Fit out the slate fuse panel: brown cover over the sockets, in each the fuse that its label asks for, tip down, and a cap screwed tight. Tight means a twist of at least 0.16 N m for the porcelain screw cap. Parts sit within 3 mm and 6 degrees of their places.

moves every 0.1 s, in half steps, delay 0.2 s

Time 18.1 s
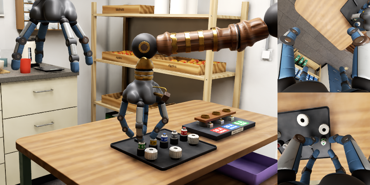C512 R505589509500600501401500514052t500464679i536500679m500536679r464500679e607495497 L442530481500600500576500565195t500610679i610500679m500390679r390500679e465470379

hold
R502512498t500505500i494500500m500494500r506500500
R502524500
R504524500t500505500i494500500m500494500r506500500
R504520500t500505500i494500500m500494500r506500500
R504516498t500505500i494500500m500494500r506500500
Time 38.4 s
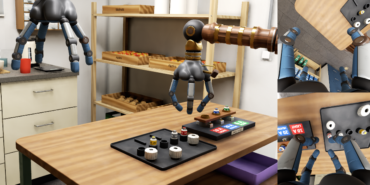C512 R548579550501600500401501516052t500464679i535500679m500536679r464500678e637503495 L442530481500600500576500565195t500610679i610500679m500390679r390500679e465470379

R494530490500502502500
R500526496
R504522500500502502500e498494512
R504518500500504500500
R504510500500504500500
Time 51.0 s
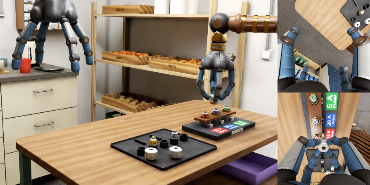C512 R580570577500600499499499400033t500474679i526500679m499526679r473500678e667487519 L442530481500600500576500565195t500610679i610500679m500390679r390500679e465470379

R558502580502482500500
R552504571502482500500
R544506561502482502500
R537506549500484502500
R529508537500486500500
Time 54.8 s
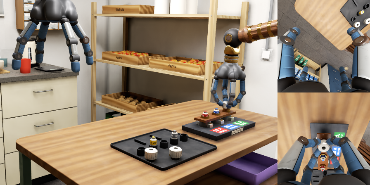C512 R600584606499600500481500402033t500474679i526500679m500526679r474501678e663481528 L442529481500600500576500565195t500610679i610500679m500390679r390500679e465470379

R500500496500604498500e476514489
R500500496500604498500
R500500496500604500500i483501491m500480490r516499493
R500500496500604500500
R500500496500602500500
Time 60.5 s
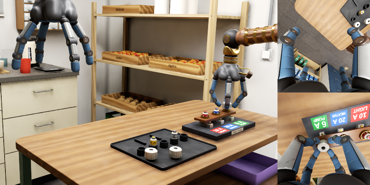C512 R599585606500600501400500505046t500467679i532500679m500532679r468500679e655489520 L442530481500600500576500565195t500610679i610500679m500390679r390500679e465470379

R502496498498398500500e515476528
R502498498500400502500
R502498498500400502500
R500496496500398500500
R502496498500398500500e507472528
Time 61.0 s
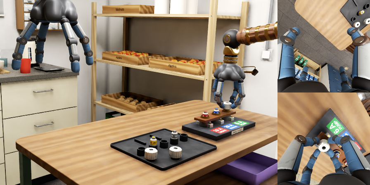C512 R599585606500600500432500426046t500467679i532500679m500532679r468500679e659485524 L442530481500600500576500565195t500610679i610500679m500390679r390500679e465470379

R500498496498400502500
R502496498500412502500
R502498498500450500500
hold
hold
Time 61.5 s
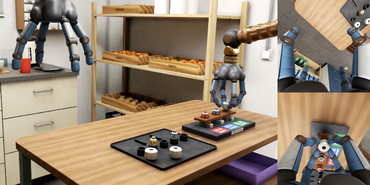C512 R600585606500600500517500401046t500467679i532500679m500532679r468500679e663479530 L442530481500600500576500565195t500610679i610500679m500390679r390500679e465470379

R500496496500504502500t500502500i499500500m500498500r503500500
Rt500506500i495500500m500495500r506500500
R502498498500506500500m500495500r507500500
R502498498500514500500t500506500i495500500m500494500r507500499
R500498498500546500500t500501499i494500500m500494500r507500499
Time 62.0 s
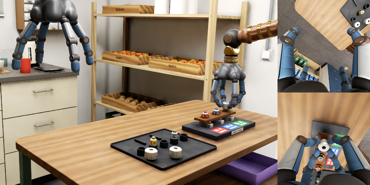C512 R600585606500600500514500401038t500472679i529500679m500529679r472500680e663479530 L442529481500600500576500565195t500610679i610500679m500390679r390500679e465470379

R500500496500580500500t500504498i496500498m500496498r506499497
R500500496500596498500t500508496i489501494m499489494r511499494e480514489
R500500496500598498500t500513494i483501491m499484491r518499491
R500498498500598500500t500514493i482502490m499483491r519499490
R500498496502600500500i482502491
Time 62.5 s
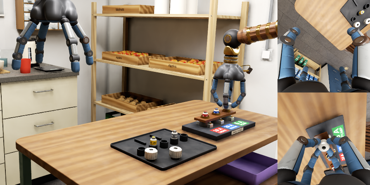C512 R600585606500600500446500416034t500473679i528499679m501526679r474500679e661483526 L442530481500600500576500565195t500610679i610500679m500390679r390500679e465470379

R500498496502598498500
R500496496500598498500r518499491
R500496496500598500500e476506495
R498498496500598500500
R498498496500598500500
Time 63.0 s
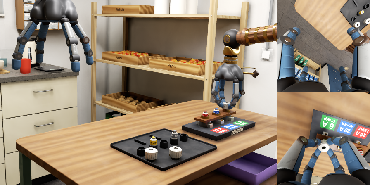C512 R600585606500600500400500496033t500474679i527499678m500526678r475500679e656488521 L442529481500600500576500565195t500610679i610500679m500390679r390500679e465470379

R498496496500598500500
R498496496500598500500
R498496496500598500500e480504497
R498496496500598500500
R498496496500598500500
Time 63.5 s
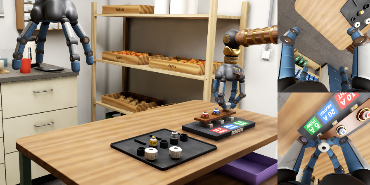C512 R600585606500600500439500579033t500474679i527500678m500526678r474500679e651491517 L442530481500600500576500565195t500610679i610500679m500390679r390500679e465470379

R496496496500600500500
R496496496500600498500
R496496496500598500500e482500502
R498496498502598500500
R498496498502598500500
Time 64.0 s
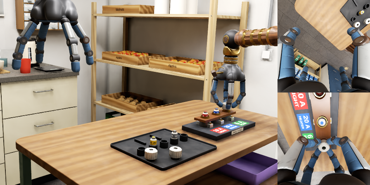C512 R600585606500600499530501596033t500474679i527500678m500527679r474501679e646493514 L442529481500600500576500565195t500610679i610500679m500390679r390500679e465470379

R498496498500598500500
R498496498500598500500
R498496498502598500500
R498496498502598500500e486500502
R498496498500598500500
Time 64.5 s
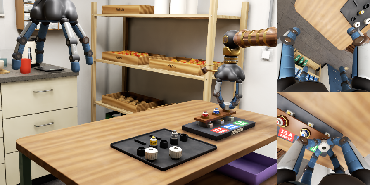C512 R600586605500600500595500531033t500474678i527500678m500527679r475501679e641495511 L442530481500600500576500565195t500610679i610500679m500390679r390500679e465470379

R498496498500598500500
R498496498502598500500t500512494i483500491r518497490
R498496498502598500500
R500496498500572500500
R500496498500530500500
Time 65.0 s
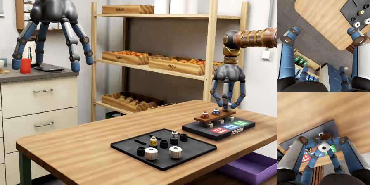C512 R600586605500600500581500441033t500474679i527500678m501527679r475501679e637496509 L442529481500600500576500565195t500610679i610500679m500390679r390500679e465470379

hold
hold
Rt500508496i487501494m499488494r512498494
R500496498500496500500t500502499i496500499m500496499r504500499
R500496498500494500500t500499500i501500500m500501500r499500500
R500496498500488500500t500499500i501500500m500501500r499500500
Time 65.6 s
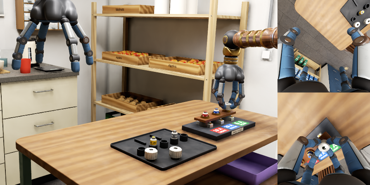C512 R600586605500600500572500431034t500474679i528500678m501527679r475501679e636496509 L442529481500600500576500565195t500610679i610500679m500390679r390500679e465470379

R500498498500456500500t500498499i502500499m500502499r498500499e510494512
R500498498500420502500t500498499i502499499m500502499r498500499
R502498498500406502500t500497500i503499500m501503500r497500500
R502498498500404500500i502499500m501503500
R502498498500404500500i501500500r498500500
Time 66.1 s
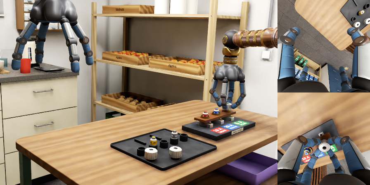C512 R599586605500600500595500468040t500471678i531500678m500531679r472500679e639496510 L442530481500600500576500565195t500610679i610500679m500390679r390500679e465470379

R502498500500404502500t500499500m500501500r497500500e513488518
R502498500500404502500t500499500
R502498498500404500500t500499500m499500500
R500498496500404500500
R502496498500404502500e515488518
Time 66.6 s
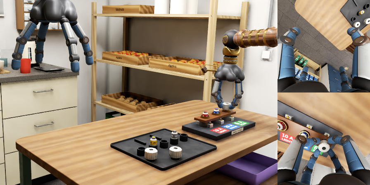C512 R599586606500600500582500557045t500469679i532500678m501533679r468500679e643495512 L442530481500600500576500565195t500610679i610500679m500390679r390500679e465470379

R502498498498402502500
R504498498500400500500
R502498498500400500500
R500498498500400500500
R502498498500400500500e515484522
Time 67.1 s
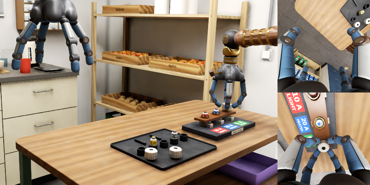C512 R600586605500600500501500600045t500468679i532500678m500533679r468500679e647493514 L442530481500600500576500565195t500610679i610500679m500390679r390500679e465470379

R500498498500398500500
R502496500500398500500
R502498496498400500500
R502498498498400502500e515482524
R502498498500400502500
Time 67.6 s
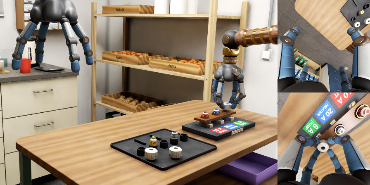C512 R599586606501600500417500556045t500468679i532500678m500533679r468500679e652490518 L442530481500600500576500565195t500610679i610500679m500390679r390500679e465470379

R502496498500398500500
R502496498500398500500
R500498498500400500500e513478526
R500498498500400500500
R502498496498400500500
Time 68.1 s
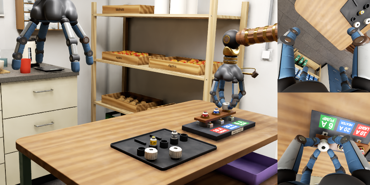C512 R599586606500600500407500463045t500468679i532500678m500533679r468500679e658486523 L442529481500600500576500565195t500610679i610500679m500390679r390500679e465470379

R502498496498400502500
R502496498500398502500
R502496498500398502500e509472528
R502498498500424500500
R502498498500466500500
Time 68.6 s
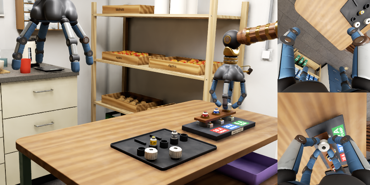C512 R599586605500600500480500402045t500468679i532500678m500533679r468500679e662481528 L442529481500600500576500565195t500610679i610500679m500390679r390500679e465470379

hold
hold
Rt500502500i498500500m500498500r503500500
R500498496500504500500t500504500i496500500m500495500r505500500
R500498498500506500500t500504500
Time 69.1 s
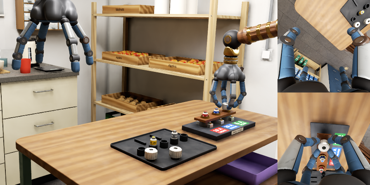C512 R600586606500600500504500400045t500468679i532500678m500532679r468500679e663480529 L442530481500600500576500565195t500610679i610500679m500390679r390500679e465470379

R502498498500512500500t500504500i496500500m500495500r505500500
R502498498500546500500t500499500i501500500m500495500r505500500
R500498496500582500500t500501499i498500499m500498499r503499499
R500498496500598500500t500506497i492501496m499491495r509499495
R500498498502602500500t500511495i485501493m499486492r515499492
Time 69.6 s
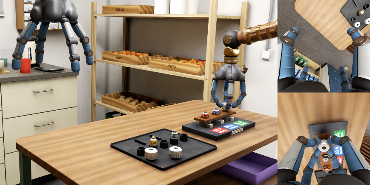C512 R599586606500600500469500405037t500471679i530499679m501527679r473501680e661482527 L442529481500600500576500565195t500610679i610500679m500390679r390500679e465470379

R502498498502602498500t500513494i483501492m500484492r517499491
R500496498500600498500e478508491
R500496496500600500500i484500493
R500496496500600500500
R500496496500600500500
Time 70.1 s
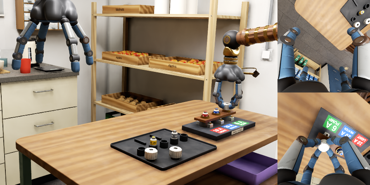C512 R600586606500600500404500473033t500473678i527500678m500526678r475501678e657487522 L442530481500600500576500565195t500610679i610500679m500390679r390500679e465470379

R500496496500600500500
R500496496500600498500e478506495
R498496496500600498500
R498496496500600500500
R498496494502600500500e478504495
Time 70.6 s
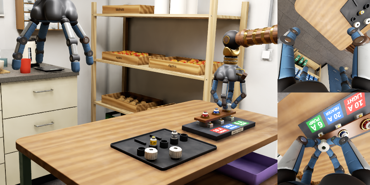C512 R600586606500600500423501564033t500473678i527500678m500526678r474501678e651491518 L442530481500600500576500565195t500610679i610500679m500390679r390500679e465470379

R498496494502602500500
R498496496500602500500
R498496496500600500500
R496496496500600500500
R496496496500600500500e482500502
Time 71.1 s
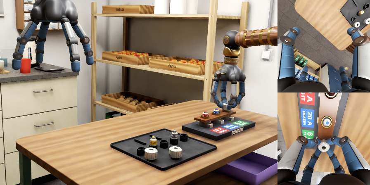C512 R600586606500600500510500599033t500473678i527500678m500526678r474501678e646493514 L442529481500600500576500565195t500610679i610500679m500390679r390500679e465470379

R496496496500600500500
R496496496500600500500
R496496498500598500500i484499492m501485493
R496496498500594498500
R496496498500570500500
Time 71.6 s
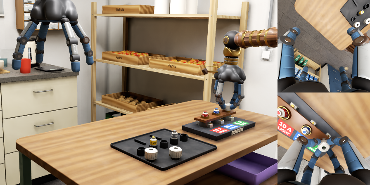C512 R600586606500600499588501548033t500473678i527500678m500526678r474501678e642495512 L442529481500600500576500565195t500610679i610500679m500390679r390500679e465470379

R496496498502542500500
R496496498502528500500
R498496498500526500500e498494510
R498496500500524500500m498485493r515497492
R498496500500524500500
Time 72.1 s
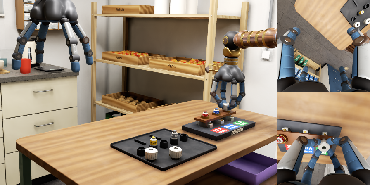C512 R600586605500600500600500504033t500473678i528499678m502526678r475503678e640496510 L442529481500600500576500565195t500610679i610500679m500390679r390500679e465470379

R498496500500526502500
R498496500500526502500i483502491r515496492
R498496500500526500500
R498496500502526500500m496485493r514495493
R498496500502526500500
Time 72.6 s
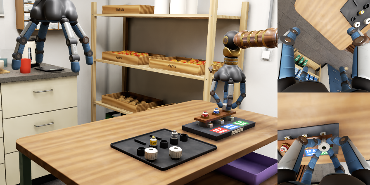C512 R600586605500600499598500480033t500473678i528498678m502526678r475503678e639496510 L442530481500600500576500565195t500610679i610500679m500390679r390500679e465470379

R498496500500526500500
R498496500500526502500i483504492m495485493r514494493
R498496500500526502500
R498496500500522500500i482507491m491485493r513491493
R500496500500516500500
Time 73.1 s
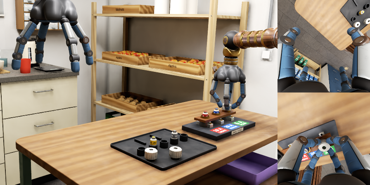C512 R600586605500600499590500457034t500473678i528496678m505526678r476505678e638496510 L442530481500600500576500565195t500610679i610500679m500390679r390500679e465470379

R500496500502512500500i482510491m489485493r513488493
R500496500502512500500m488485492r514486492
R498496498500512502500i484512492
R498496498500512502500i484513492m487485493r515485493
R502498498500498500500
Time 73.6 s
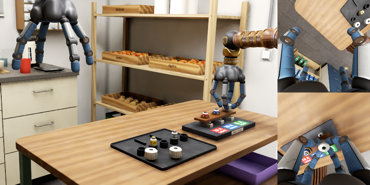C512 R600586606500600500586500449034t500473678i527495677m505526678r475506678e637496509 L442529481500600500576500565195t500610679i610500679m500390679r390500679e465470379

hold
Rt500512494i485514492m486485492r516484491
R500498496
hold
Rt500508497i491504496m496490496r511494495
Rt500502499i498502499m498498499r503498499
R500498496502502500500t500499500i501500500m500501500r499500500
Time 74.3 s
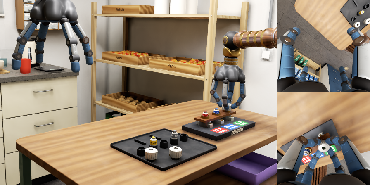C512 R600586606500600500587500451034t500473678i526495677m504526678r474506678e637496510 L442530481500600500576500565195t500610679i610500679m500390679r390500679e465470379

Rt500499500i501501500m499502500r498499500
R500490498500500500500t500498500i502501500m499502500r498499500
R500466498t500498500i502501500m498502500r497499500
R500448494500496500500t500493500i507502500m498507500r491498501
R492456484500482500500t500488500i513503500m497513500r487496500
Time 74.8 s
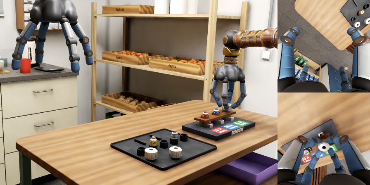C512 R600583606500600500587500451040t500471679i529495678m504530679r472506678e637497509 L442530481500600500576500565195t500610679i610500679m500390679r390500679e465470379

R483472470500468500500i511504500m497511500r488495500
R469482449500454500500i507503501
R458486433500446500500m498503500r497498500
R450490421498446500500r499499500
R446492414498446498500
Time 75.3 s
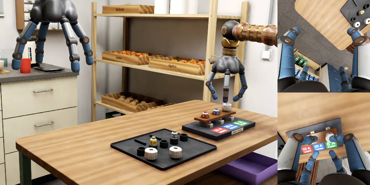C512 R593575595500600501599500483063t500459679i541499679m501541678r459501679e638501500 L442530481500600500576500565195t500610679i610500679m500390679r390500679e465470379

R444496412500444500500r500499500
R446498410500446500500e499516458
R446498412498446500500
R446498414498446500500
R446500412498446500500
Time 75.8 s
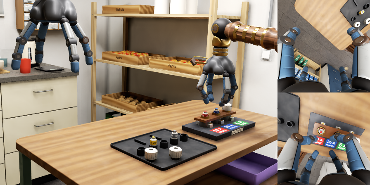C512 R577574571500600501594499535064t500459679i542499679m500542679r459500679e637507485 L442530481500600500576500565195t500610679i610500679m500390679r390500679e465470379

R446500412498446500500
R446500412498446502500
R446500412500446502500
R446500412500446500500
R446500412498446500500
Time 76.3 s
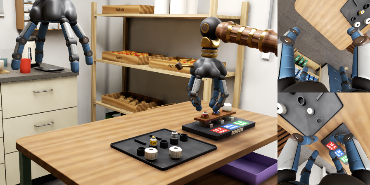C512 R561574547500600501563499578064t500459679i542499679m500542679r459500679e636509472 L442530481500600500576500565195t500610679i610500679m500390679r390500679e465470379

R446502412498446500500
R446502414500446500500
R448506415500446502500
R450510417498446502500
R454514423498446500500
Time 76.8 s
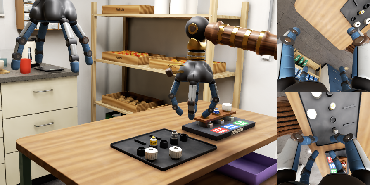C512 R546575523500600501514499599064t500459679i542499679m500542679r459500679e634510466 L442530481500600500576500565195t500610679i610500679m500390679r390500679e465470379

R460518433498446500500
R466524443498450502500
R473528455500454502500
R483532468500458502500e496496518
R489534480498462502500e495496520
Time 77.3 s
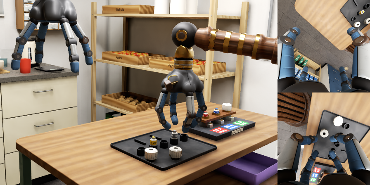C512 R534581505501600500465500594064t500459679i542499679m500542679r459500679e631510466 L442530481500600500576500565195t500610679i610500679m500390679r390500679e465470379

R498532490498466502500e496498514
R502528494500472502500
R502522500500476502500
R502518500500480500500
hold
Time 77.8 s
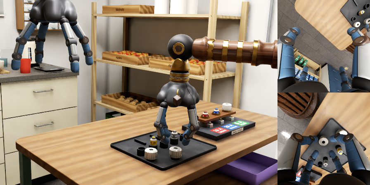C512 R532590502500600500439500580064t500459679i542499679m500542679r459500679e631509468 L442530481500600500576500565195t500610679i610500679m500390679r390500679e465470379

R504500500
hold
hold
hold
hold
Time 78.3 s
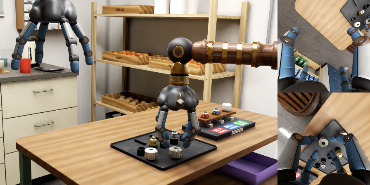C512 R532591502500600500434500576064t500459679i542499679m500542679r459500679e631509469 L442530480500600500576500565195t500610679i610500679m500390679r390500679e465470379

R506500502
hold
hold
R504500500i499501500
R504514500t500504500i495501500m500496500r504500500
R504526502
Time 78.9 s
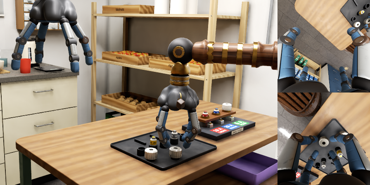C512 R533592502500600500435500576064t500459679i541500679m500542679r459500679e631509468 L442530481500600500576500565195t500610679i610500679m500390679r390500679e465470379

R504528502t500504500i495500500m500496500r504500500
R504524502t500504500i495500500m500496500r504500500
R502518500t500504500i495500500m500496500r504500500
R504514498t500504500i495500500m500496500r504500500
R504508498t500504500i495500500m500496500r504500500
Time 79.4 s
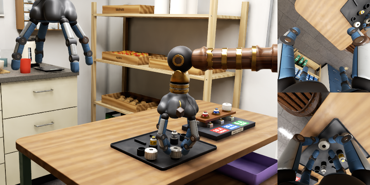C512 R533599503500600500435500576052t500465679i534500679m500536679r464500679e630509470 L442530481500600500576500565195t500610679i610500679m500390679r390500679e465470379

Rt500504500i495500500m500496500r504500500
Rt500504500i495500500m500496500r504500500
Rt500504500i494500499m500496500r505500500
Rt500504500i497500499m500495500r505500500
Rt500504500i500500499m500495500r505500500
